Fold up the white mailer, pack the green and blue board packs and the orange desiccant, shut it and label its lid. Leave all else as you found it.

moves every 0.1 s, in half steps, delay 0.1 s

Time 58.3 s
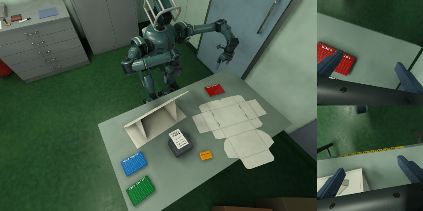C557 R523714450500600501583500555110e450670434 L625716487501600500583500555110e625672561

hold
Re497490503
Re493468511
Re492452518
Re493450522
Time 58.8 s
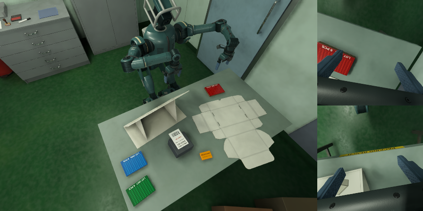C557 R523714450500600501583500555110e449664436 L625716487501600500583500555110e625672561

Re495452523
Re496452525
Re498464518
hold
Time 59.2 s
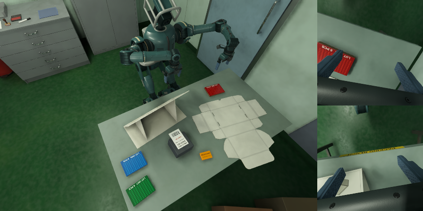C557 R523714450500600501583500555110e448655440 L625716487500600500583500555110e625672561

hold
hold
hold
R500498500
R500492500e501490502 L500492500e500492500
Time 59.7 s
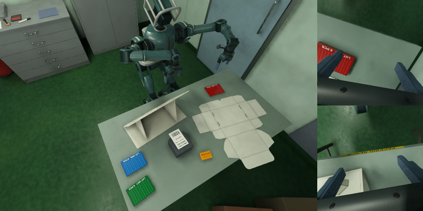C557 R523714450500600501583500555110e448654441 L625716487500600500583500555110e625672561

R500480500e501478502 L500480500e500480500
R500466500e500466500 L500466500e500466500
R500454500e500458500 L500456500e500458500
R500446500e499454503 L500446500e499454498
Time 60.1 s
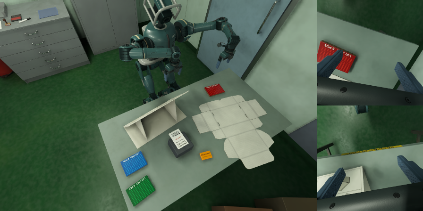C557 R523707450500600501583500555110e448648441 L625709487500600500583500555110e625666561

R500452500e501458502 L500450500e499456498
R500458500e500460500 L500456500e500460500
R500460500e500460500 L500460500e500460500
R500462500e500460500 L500462500e500460500
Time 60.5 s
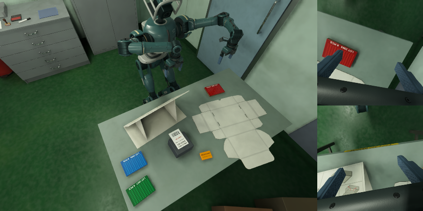C557 R523697450500600501583500555110e448639441 L625699487500600500583500555110e624657561

R500462500e500460500 L500462500e500460500
R500462500e500460500 L500462500e500460500
R500460500e500462500 L500462500e500460500
R500462500e500462500 L500462500e500462500
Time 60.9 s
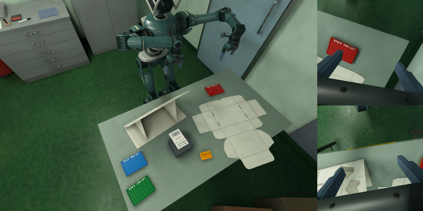C557 R523689450500600501583500555110e448630441 L625691487500600500583500555110e624648561

R500462500e500462500 L500460500e500462500
R500464500e499462498 L500462500e500462500
R500462500e499460498 L500462500e500460500
R500466500e499460498 L500468500e500462500
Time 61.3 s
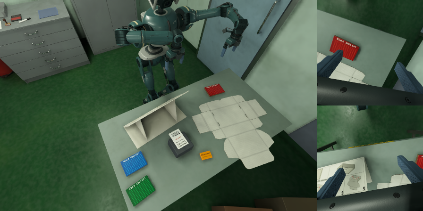C557 R523680450500600501583500555110e448622441 L625682487500600500583500555110e624640561

R500478500e499468498 L500478500e503468501
R500492500 L500490500
hold
hold
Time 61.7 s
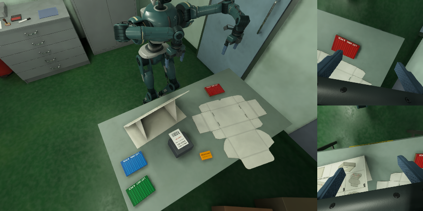C557 R523678450499600501583500555110e448618441 L625680487501600500583500555110e625636561

hold
hold
hold
B503503499
B510508497
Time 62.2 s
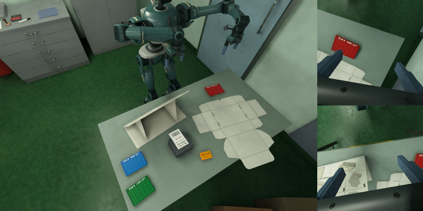C557 R523678450500600501583500555110e449618441 L625679487500600500583500555110e625636561

B517513494
B524518492
B530523490
B535527489
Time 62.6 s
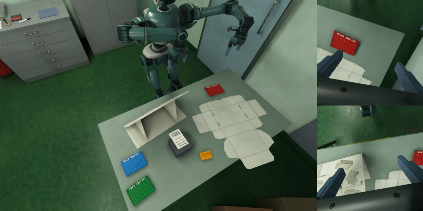C557 R530678446500600501584500554110e457618438 L633679481501600500584500554110e637636554

B539530487
B543533486
B546535485
B547536485
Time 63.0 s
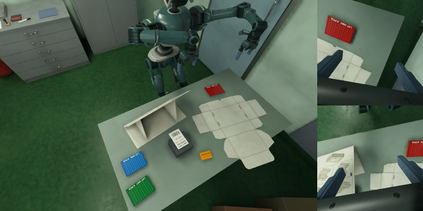C557 R547678438500600501586500550110e474618432 L651679469501600500586500550110e658636541

B547536485
B546536485
B545534485
B542532486
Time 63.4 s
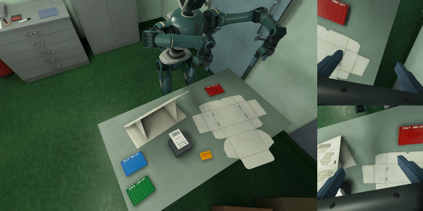C557 R566678427500600501589500546110e493618424 L672679453500600500589500547110e681636525

B538529488
B533525489
B527521491
B521517493
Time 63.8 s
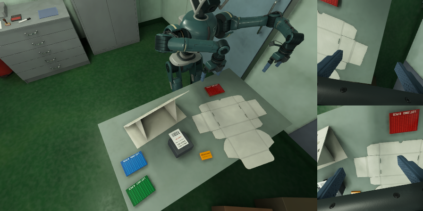C557 R580678417500600501590500543110e506618418 L687679440500600500590500543110e698636512

R498498501 B515512495
B508506497
hold
hold
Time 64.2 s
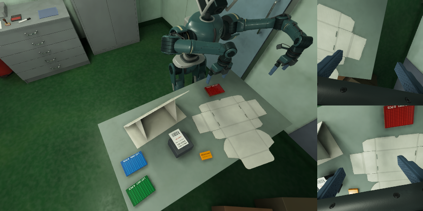C557 R585678414499600501591500542110e510618416 L692679435500600500591500542110e703636509

hold
hold
hold
hold
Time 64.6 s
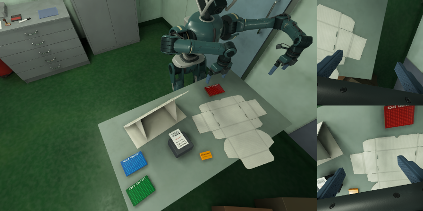C557 R585678414500600501591500542110e510618417 L692679436500600500591500542110e702636509

L500500500
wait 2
R509518488497502499500 L482516498500516500500
R517538475 L464536494499534498494
R523558464496504499500 L449554488499548496500
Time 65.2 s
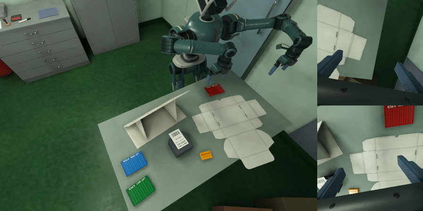C557 R586680413500600500591500541110e511619415 L689682435501600500594499535110e703637508

R529568456495504498500 L440564487499558496491
R530572453492504496500 L433568490499562498500
R530572453493504498500e536526483 L432568488499562498496e494516472
R532572453493504498500e539528484 L434568487497562497500
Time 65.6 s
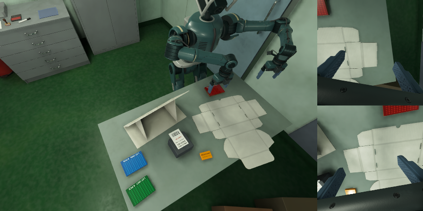C557 R592694403501600496592500539110e518625411 L676695433503600499600497493097e702641503

R532572453492504496500e537532485 L434568487497564497497
R530572453492506496500e538534487 L432568488499564498500
R530572453492506496500 L432568488499562498497
R530572453492504496500 L434570487499562496500
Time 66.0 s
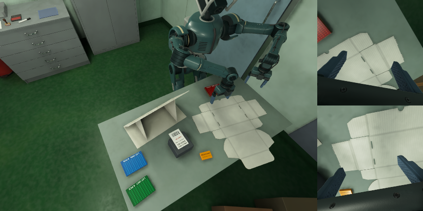C557 R598710393503600491594501535110e527633408 L662710430504600496585495448091e699647494

R532572453492504496500 L434568487497562497496
R532572453493504498500 L432568488497562499500e472524452
R531570455495504498500 L434566487499560498500e471524453
R525558462494504496500 L445556488499552496500
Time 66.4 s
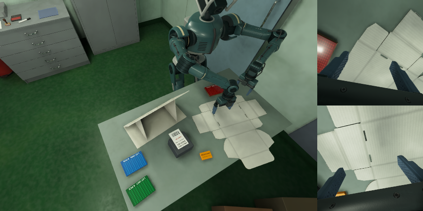C557 R605726383504599486595501532110e536644406 L647725428503600493552493415087e693652484

R519544470495504498500 L457544492499540498500
R511524483 L476524498498522501500
L493508498498508501497
L500500500500500500497
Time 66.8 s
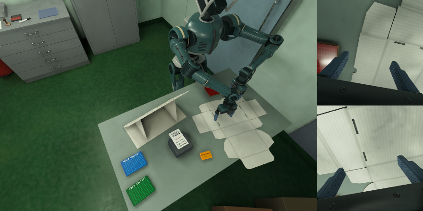C557 R609734378505599484595500530110e540648406 L639733426502600492530491405087e690656480

hold
hold
hold
R525546504498500501500 L487540494
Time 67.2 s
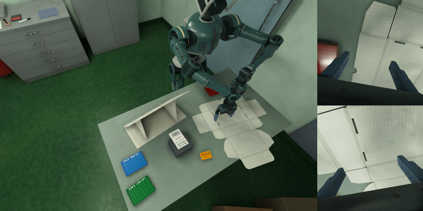C557 R609734378505599484595500530110e540648406 L639733426503600492530492405084e690656480

R545588507499500503500e568556512 L476578487
R537594508 L481580488
R516566503 L494554494500500500500
R503536503 L498528501
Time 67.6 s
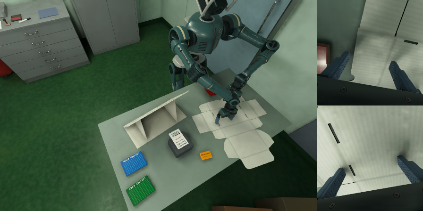C557 R615748379505598483595500530109e550658408 L636747424503600492530492405084e686664475

R499534503
L501510497
hold
L503508497
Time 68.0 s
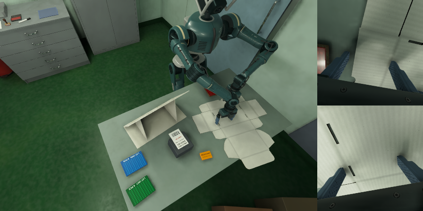C557 R615748379506598483595500530109e550658408 L636747424503600493530492405084e685664475

R499538504 L507504489
R498540505499500504500 L510502480
R497540510499498504500 L512500474
R496542512 L509500478
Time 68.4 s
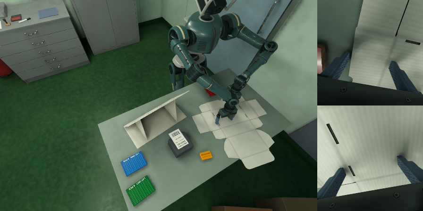C557 R615748379506598482595500530109e549658408 L637747422503600493530492405085e685665475

R495542515502496506500 L505496485
R496542514 L506490487
R496542512505498507500 L503490490
R497542510 L502494495
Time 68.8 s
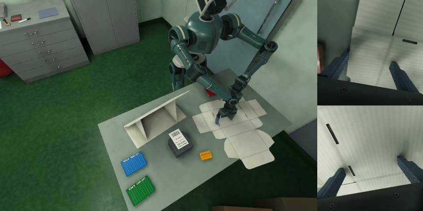C557 R615748379506598481595500530109e549658408 L637746422503600493530493405085e685664475

R498542505504500505500 L501498502
R499542503 L498500507
L500508506
L502514499
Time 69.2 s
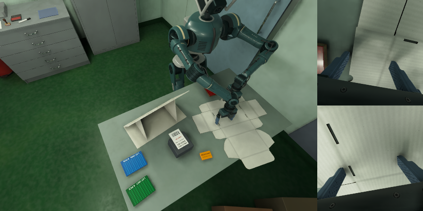C557 R615748379506598483595500530109e549658408 L636746423503600492530491405084e686664475

R498540505 L504512492
R498540507 L505506485
R497540510500498506500 L508502480
R496542514 L506502481
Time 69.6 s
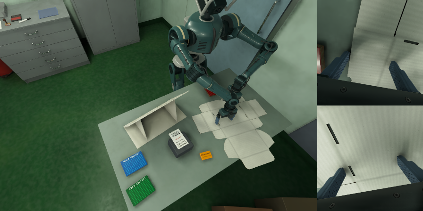C557 R615748379506598482595500530109e549658408 L637747422503600493530492405085e685665475

R496542514502496506500 L505496483e496490495
L505490485496500499500
L505480485491500499500
L507472483489500498500
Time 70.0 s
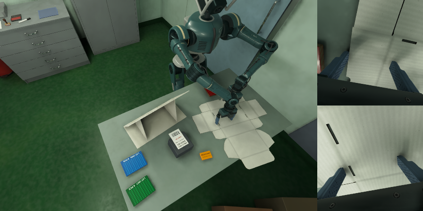C557 R615748379506598481595500530109e549658408 L637745422503600492529492405086e685663475

L507464478483500495500
L508458476481500494500
R495542515 L508458469478500497500
L509462467477500502500
